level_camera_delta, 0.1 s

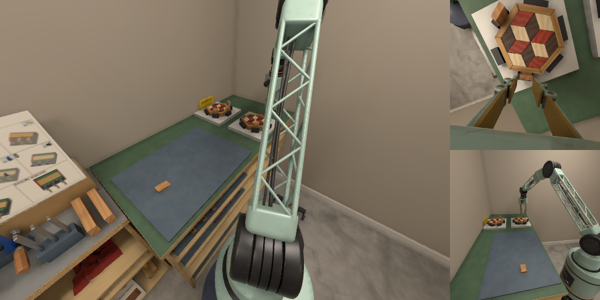R 323 495 996, 4 100 2, -37 0 93, 45. Base. Head -52 41. Camera 601, 0 66 75, 100 0 0

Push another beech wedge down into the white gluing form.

R500500500500500500504 B500500500
